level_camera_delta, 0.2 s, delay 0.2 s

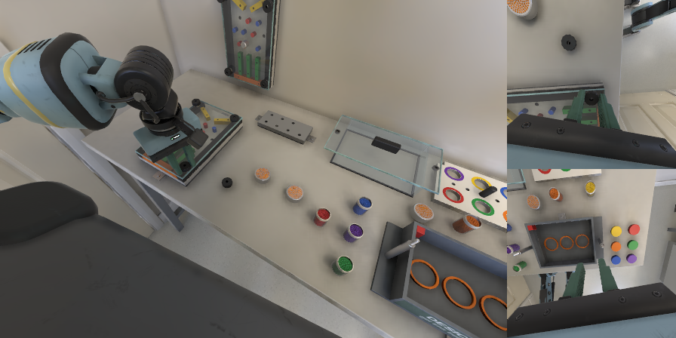R 428 247 -11, 0 100 0, 91 0 -40, 26. L -158 376 291, 0 100 0, -75 0 -66, 24. Base. Camera 429, 0 80 60, 100 0 0

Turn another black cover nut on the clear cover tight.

R500500500 L500500499500592500491
